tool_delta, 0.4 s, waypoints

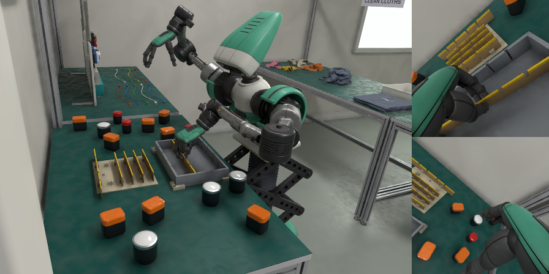R -172 253 1311, 0 100 0, -89 0 -45, 96, tips 15 -12 123, 21 106 124, 4 106 125, -13 107 122, -28 104 102. L -57 550 1067, -7 100 -2, 93 8 37, 3, tips 15 -39 124, 24 -57 126, 7 -57 125, -10 -42 56, -22 -41 51. Camera 590, 2 40 92, 100 -5 0

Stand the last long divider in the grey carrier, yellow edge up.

R500500500 L500490451500500500510t500506500i500495500m500496500r500502506l501503506
